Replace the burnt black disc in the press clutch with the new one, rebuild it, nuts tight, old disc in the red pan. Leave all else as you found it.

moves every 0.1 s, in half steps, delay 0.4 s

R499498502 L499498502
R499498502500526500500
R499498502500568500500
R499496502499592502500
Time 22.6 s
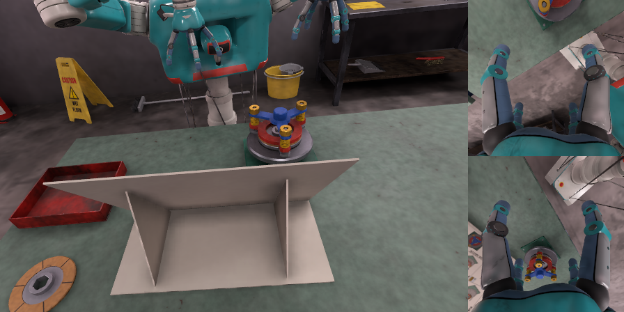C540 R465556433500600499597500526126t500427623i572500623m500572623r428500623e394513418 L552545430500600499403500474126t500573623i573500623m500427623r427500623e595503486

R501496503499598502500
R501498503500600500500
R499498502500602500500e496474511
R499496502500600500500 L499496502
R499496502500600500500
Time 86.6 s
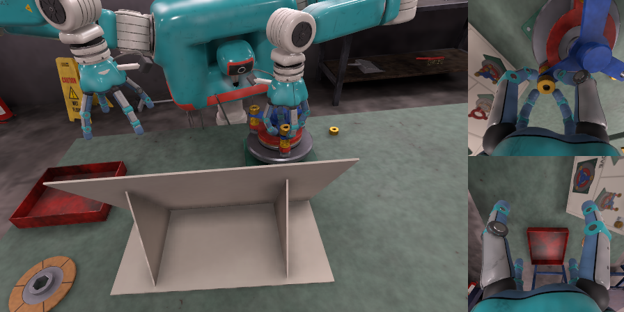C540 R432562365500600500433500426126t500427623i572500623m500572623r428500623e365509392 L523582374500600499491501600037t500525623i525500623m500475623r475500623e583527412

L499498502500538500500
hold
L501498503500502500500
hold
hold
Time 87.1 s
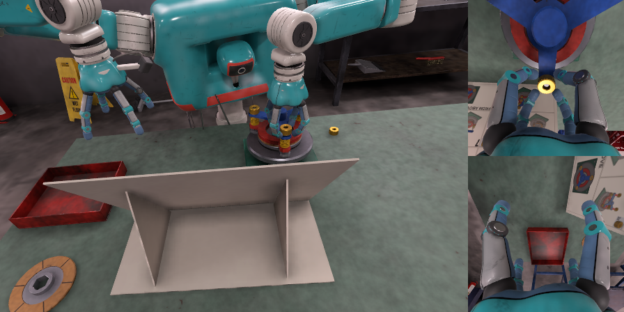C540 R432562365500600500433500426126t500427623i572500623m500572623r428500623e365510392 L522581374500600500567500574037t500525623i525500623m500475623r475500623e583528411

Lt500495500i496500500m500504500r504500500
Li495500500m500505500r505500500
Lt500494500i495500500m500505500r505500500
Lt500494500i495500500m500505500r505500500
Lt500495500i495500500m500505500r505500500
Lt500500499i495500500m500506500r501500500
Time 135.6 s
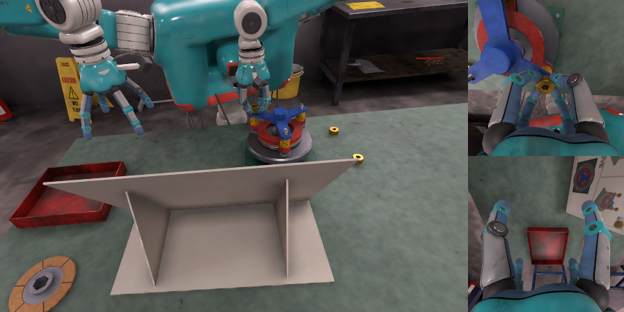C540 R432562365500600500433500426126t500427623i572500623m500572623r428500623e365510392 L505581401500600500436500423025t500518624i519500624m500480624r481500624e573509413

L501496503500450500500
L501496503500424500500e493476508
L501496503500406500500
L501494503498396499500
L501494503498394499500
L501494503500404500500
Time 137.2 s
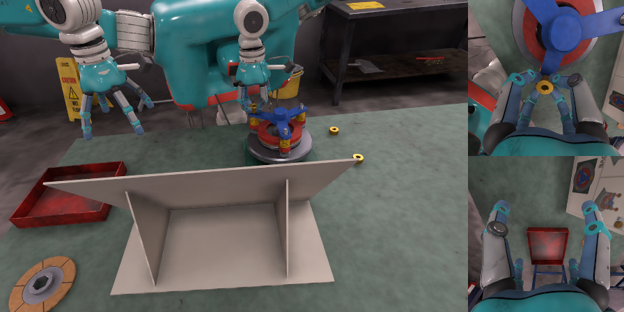C540 R432562365500600500433500426126t500427623i572500623m500572623r428500623e365509392 L505580400500600500557500418023t500515623i518500623m500480623r482500623e569499416

L604474497
L618492498t500491496i486499493r514499493
L622504499i486499493r514499493
L622506499i486498493r514498493e590514563
L618520498i486498493r514498493
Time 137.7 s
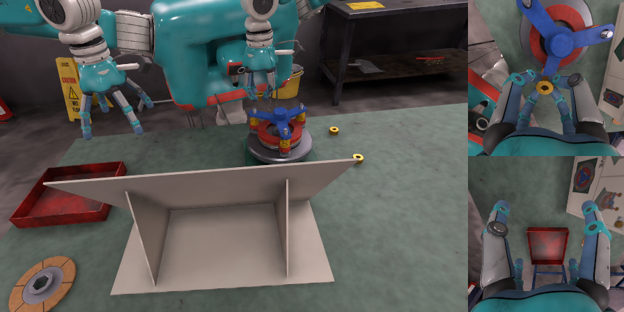C540 R432562365500600500433500426126t500427623i572500623m500572623r428500623e365509392 L513571400500600500557500418023t500515622i518500623m500480623r482500623e577495421

L609542497i486498493r514498493
L593566497i486498493r514498492
L575586499500500500500t500492496i486498493r514498492
L563598500i486498493r514498493
L557604499i486498493r514498493e523552500
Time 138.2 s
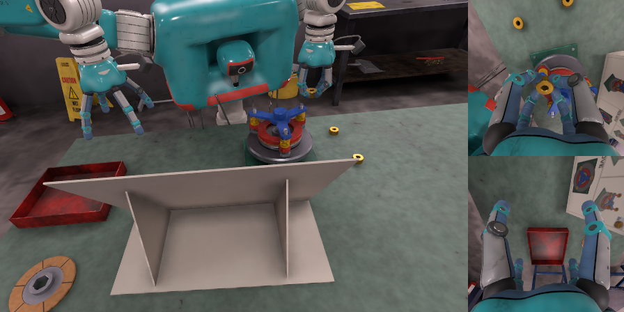C540 R432562365500600500433500426126t500427623i572500623m500572623r428500623e365510392 L546573399500600500557500418023t500515623i518500623m500480623r482500623e603499437

L545600499i486497493m500518491r514497493
L528588500i486497493r514497493
L511568502i486497493r514497493
L503546502i486497493r514497493
L499524502i486497493r514497493
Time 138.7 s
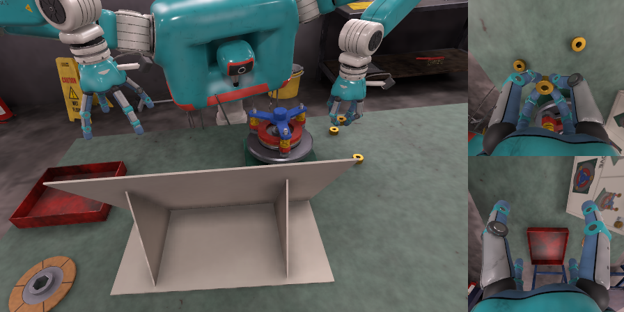C540 R432562365500600500433500426126t500427623i572500623m500572623r428500623e365509392 L567598399500600500557500418023t500515623i518500623m500480623r482500622e615513442

L499506502i486497493r514497493
Li486497494r514497494
Li486497493r514497494
Lt500492497i486497494r514497494
Lt500496498i493498497m500509496r507498497
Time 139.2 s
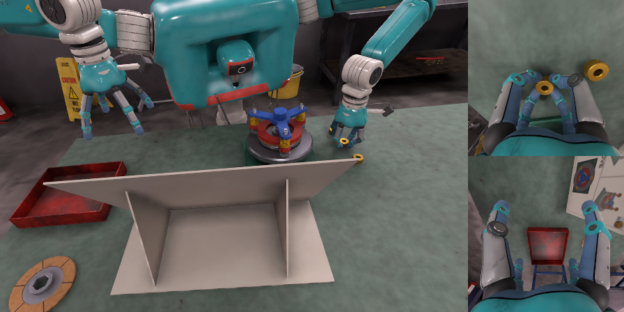C540 R432562365500600500433500426126t500427623i572500623m500572623r428500623e365509392 L571615399500600500557500418022t500515623i518500622m500480623r482500622e616523439

Lt500500499i499500500m500501500r501500500
L499500502t500501500i501500500m500499500r499500500
Lt500503500i503500500m500498500r497500500
L499496502t500504500i504500500m500497500r496500500
L499490502t500510500i508500500m500492500r492500500
L498472499t500510500i508500500m500491500r491500500
L497448501m500495500r494500500
L491422499i504500500e497454517
L480398498t500502500r498500500e491444515
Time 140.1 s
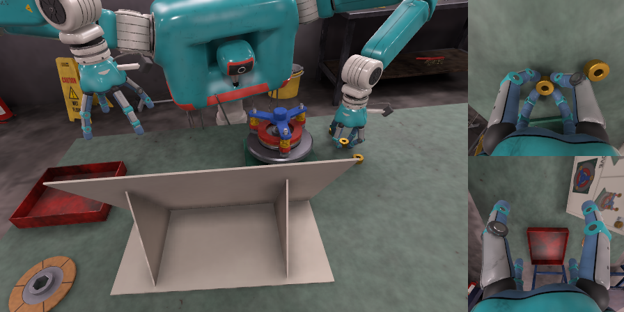C540 R432562365500600500433500426126t500427623i572500623m500572623r428500623e365509392 L571614399500600500557500418030t500519623i521500623m500477623r479500623e616523439

L469386498e486442512
L461384495e480444507
L449396493e471448494
L429410490
L408434487
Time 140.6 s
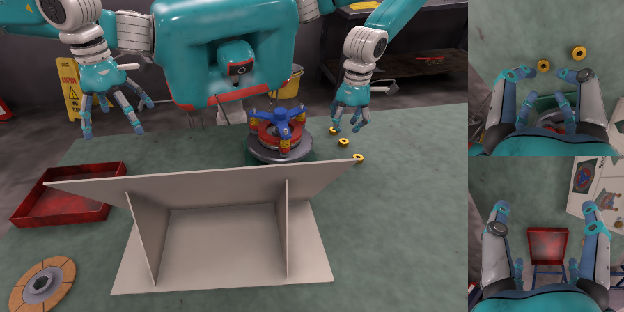C540 R432562365500600500433500426126t500427623i572500623m500572623r428500623e365510392 L567595398500600500557500418045t500529623i529500623m500470623r471500623e615514442

L393464485
L386484483
L385490485
L401498487
L426510491e437498462
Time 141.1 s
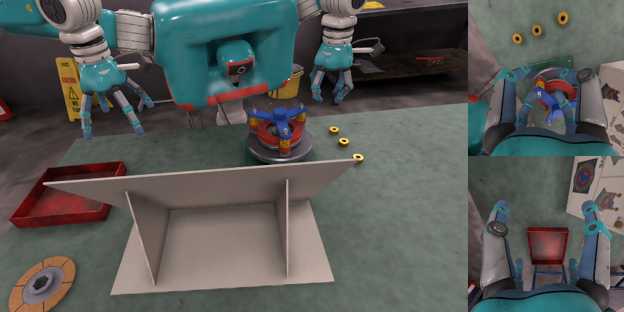C540 R432562365500600500433500426126t500427623i572500623m500572623r428500623e365509392 L548572395500600500557500418046t500529623i529500623m500470623r471500623e605500438

L456512495
L482506499
hold
hold
hold
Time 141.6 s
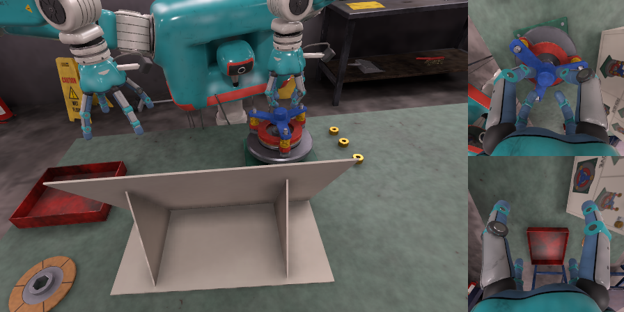C540 R432562365500600500433500426126t500427623i572500623m500572623r428500623e365510392 L523573391500600500557500418046t500529623i529500623m500470623r471500623e585498423

L497516505t500496500i496500500m500505500r504500500
L495536509
L496540507t500496500i496500500m500505500
L499530502t500496500i496500500m500505500r504500500
L501516503t500496500i496500500m500505500r504500500
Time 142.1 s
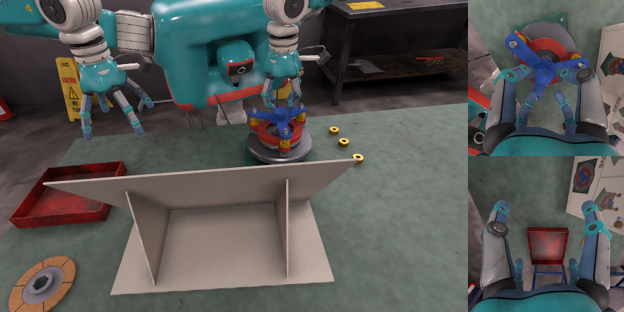C540 R432562365500600500433500426126t500427623i572500623m500572623r428500623e365510392 L522573391500600500557500418046t500529623i529500623m500470623r471500623e583498422

Lt500496500i501500500m500505500r504500500
Lt500501501i501500500m500501500r504500501
Lt500501500r504500500
Lr505500500
L500498500t500493497i491500497m500510496r508500496
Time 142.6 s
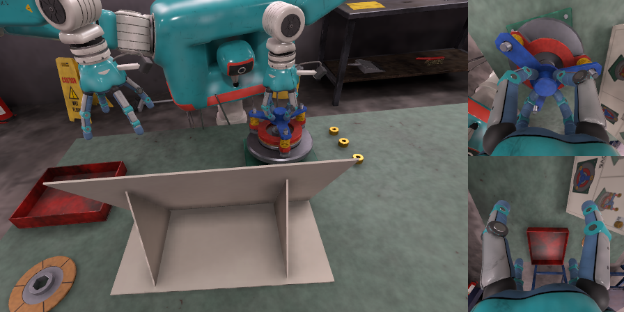C540 R432562365500600500433500426126t500427623i572500623m500572623r428500623e365510392 L521582392500600500557500418033t500523623i524500623m500477624r476500623e582502419

Lt500488496i484500494m500517493r514500493
L500494500t500489496i485500494
L500470500t500489496i484500494m500518492r515500493
L503444499t500488495i484500493m500519491r516500492
L515428490t500486494i481500492m500521490r518500491
L535428477t500485493i479500490m500523488r520500489
L561456457t500484492i478500489m500524487r521500488
L579488442
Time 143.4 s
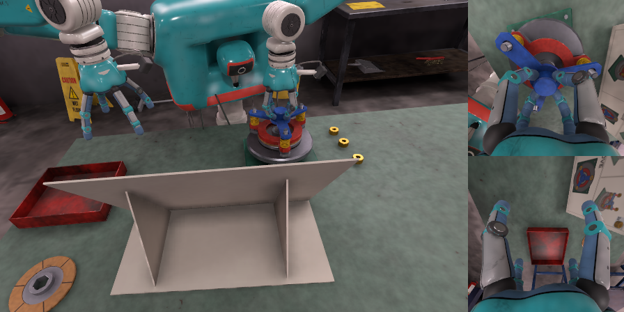C540 R432562365500600500433500426126t500427623i572500623m500572623r428500623e365510392 L521580392500600501557500418030t500522623i524500623m500479623r480500623e582501420

L587506433r521500489
L583506431
L578506428
L573508425
L566524425
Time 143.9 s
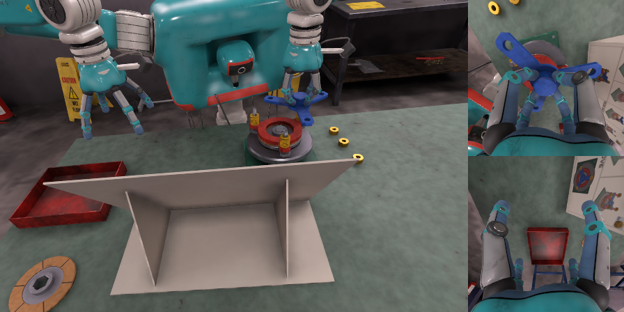C540 R432562365500600500433500426126t500427623i572500623m500572623r428500623e365510392 L534568383500600500557500418030t500522623i523500623m500479623r480500622e590500425

L557544429
L544566442
L531584456
L523594465
L520594470
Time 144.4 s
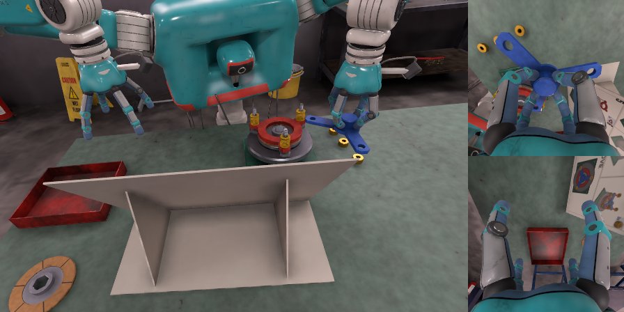C540 R432562365500600500433500426126t500427623i572500623m500572623r428500623e365510392 L555573362500600501557501418030t500522623i523500623m500479623r480500622e593510422

L515590479
L506580490
L499556497
L497532501
L499510502m499524487r520499490
